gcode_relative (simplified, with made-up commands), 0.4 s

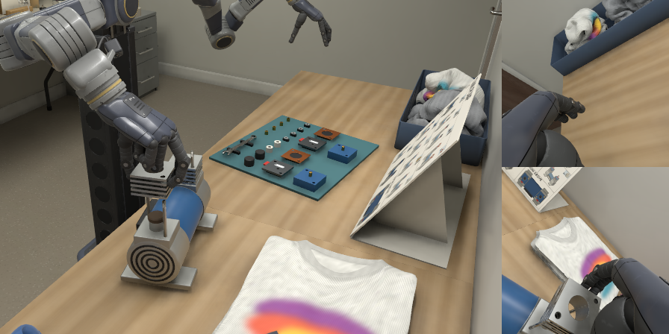R 449 -619 1021, 0 0 -100, 97 25 0, 53, tips 15 12 124, 24 79 126, 7 80 125, -10 43 56, -22 42 51. L 374 446 975, 0 0 -100, -97 -26 0, 96, tips 15 12 123, 21 -106 124, 4 -106 125, -13 -107 122, -28 -104 102. Base. Camera 847 -1200 1425, -32 81 -49, 92 40 5

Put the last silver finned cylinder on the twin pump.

T1 G91 G1 X0.5 Y-1.4 Z-11.3 A0.7 B-0.4 C0.0 S37.6
